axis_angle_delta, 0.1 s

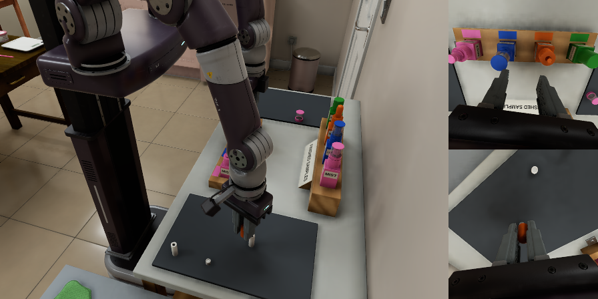R 444 -346 73, 0 0 -100, -90 43 0, 16. L 370 -2 152, 0 0 -100, 16 99 0, 46. Base. Camera 524 -780 646, -22 75 -62, 96 28 1

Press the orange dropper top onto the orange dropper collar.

right position: -1.3 5.4 2.0; rotation: -0.02 0.11 -0.99 5.0; gripper: 0.9
left position: 2.7 4.9 -1.6; rotation: 0.54 0.08 0.84 1.1
base: 0.0 0.0 0.0
